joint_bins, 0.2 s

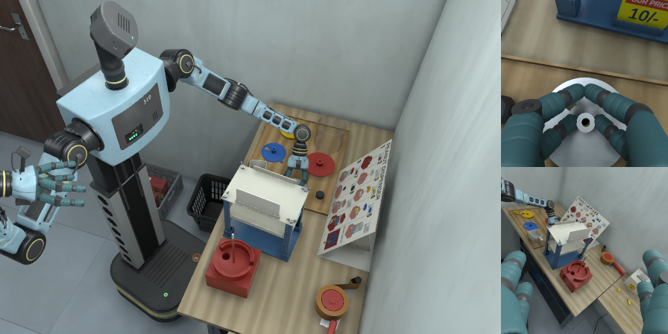R joints 15 56 69 124 -46 111 -112, 247 -332 622, 51 75 -41, 85 -41 33, 112, tips 19 -66 131, 19 66 131, -19 66 131, -19 -66 131. L joints 24 36 -16 49 81 -68 -2, 517 353 47, 27 -55 -79, -90 -43 0, 0, tips 19 6 131, 19 -7 131, -19 -14 131, -19 17 132. Torso joints 903. Base. Camera 938 -624 1480, -34 52 -78, 83 56 2

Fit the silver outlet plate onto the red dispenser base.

128 128 128 128 128 128 128 255 128 128 128 128 128 128 128 128 128 128 128 128 128 128 128 128 128 128 128 1 128 128 128 128 128 128 128 128 128 128 128 128 128 128 128 128
